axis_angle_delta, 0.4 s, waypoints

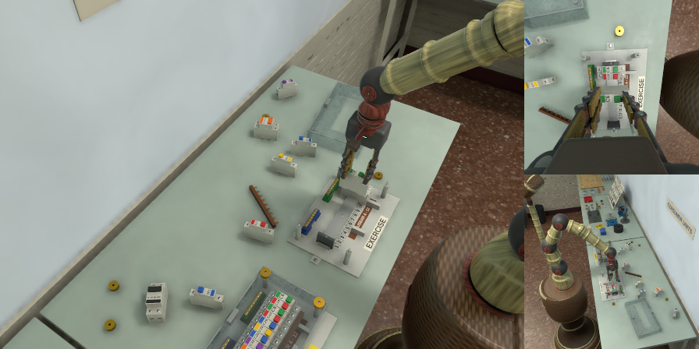R 414 -166 147, 0 0 -100, -98 21 0, 43. Base. Camera 390 632 975, 23 -63 -74, -94 -34 0

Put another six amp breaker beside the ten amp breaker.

position: -0.1 -0.4 -3.2; rotation: -0.61 -0.79 0.04 0.2; gripper: 3.3
base: 0.0 0.0 0.0
